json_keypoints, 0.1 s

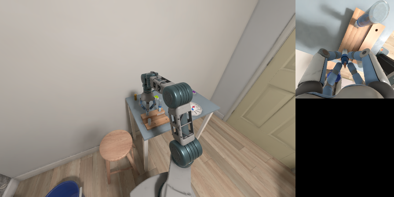R 597 -28 123, 0 0 -100, -97 25 0, 32, tips 0 -25 158, 25 0 157, 0 25 157, -25 0 157. Base. Camera 23 139 671, 76 -22 -60, -28 -96 0
{"arm": {"points": [597.3, -28.2, 242.9, 622.0, -34.8, 122.8, 572.0, -22.0, 123.0], "thumb": [0.0, -25.3, 157.6], "index": [24.6, 0.0, 157.0], "middle": [0.0, 25.2, 157.2], "ring": [-24.8, 0.0, 157.5]}, "base": [0.0, 0.0, 0.000]}

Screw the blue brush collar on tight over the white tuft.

{"arm": {"points": [597.3, -28.2, 243.1, 622.3, -34.1, 123.1, 571.8, -22.5, 123.2], "thumb": [0.0, -25.3, 156.8], "index": [24.7, 0.0, 156.9], "middle": [0.0, 25.3, 157.1], "ring": [-24.7, 0.0, 157.5]}}
